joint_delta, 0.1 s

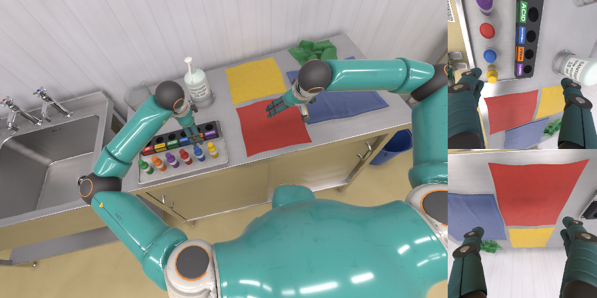R joints 88 55 -53 119 75 -100 -10, 459 -119 1079, 43 0 -90, 0 100 1, 126, tips 0 -75 146, 12 74 147, -12 74 147. L joints 78 64 -43 110 -102 99 59, 499 221 1079, 35 0 -94, 94 1 35, 126, tips 0 75 145, 12 -74 147, -12 -74 147. Torso joints 483. Base. Camera -5 96 1665, 53 5 -85, -18 -97 -18

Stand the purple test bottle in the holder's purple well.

R500501500501500500501500 L500501500502500500501500 B512530500
